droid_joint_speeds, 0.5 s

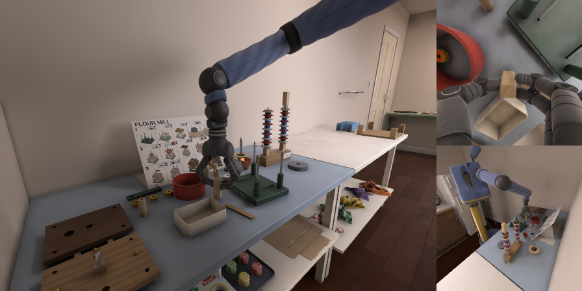R joints 38 85 -66 112 -66 -13 -38, 481 -621 58, 0 1 -100, -87 48 0, 21, tips 0 -24 158, 15 19 160, -15 19 160. Torso joints 798. Base. Camera 608 9 376, -19 -95 -25, -98 20 -1

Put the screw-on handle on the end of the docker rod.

[0.09, 0.11, 0.11, 0.14, -0.17, 0.10, 0.07, 0.96, 0.000, 0.000, 0.000, 0.000, 0.000, 0.000, 0.000, 0.000, 0.000, 0.000, 0.000, 0.000, 0.000]
